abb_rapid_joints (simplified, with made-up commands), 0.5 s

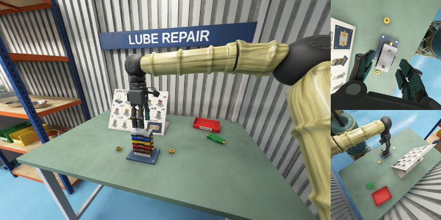R joints 134 19 75 100 -48 -86 -5, 594 94 200, -1 0 -100, -98 19 1, 66. Torso joints 409. Base. Camera 143 -2 435, 93 -2 -38, -3 -100 0
MoveAbsJ [134.4,19.2,75.5,100.0,-48.2,-86.1,-5.2], v10, fine, tool0;
g_MoveTo 65.9;
Set_torso [408.9];
Set_base [0.0,0.0,0.0];

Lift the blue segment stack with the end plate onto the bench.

MoveAbsJ [134.6,19.1,74.5,100.7,-48.2,-84.8,-1.6], v30, fine, tool0;
